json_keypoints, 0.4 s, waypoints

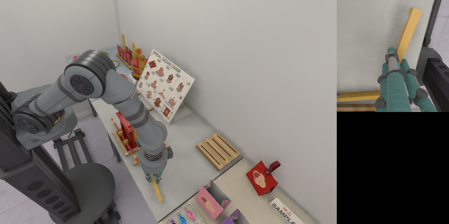R 320 -425 798, 1 0 -100, -69 -72 0, 23. Base. Camera 146 -699 1505, 46 55 -70, 80 -60 5
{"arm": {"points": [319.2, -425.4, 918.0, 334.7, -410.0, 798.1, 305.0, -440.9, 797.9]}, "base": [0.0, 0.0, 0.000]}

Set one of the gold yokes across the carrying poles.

{"arm": {"points": [331.0, -366.2, 1057.1, 340.0, -348.7, 937.1, 321.5, -382.6, 937.0]}}
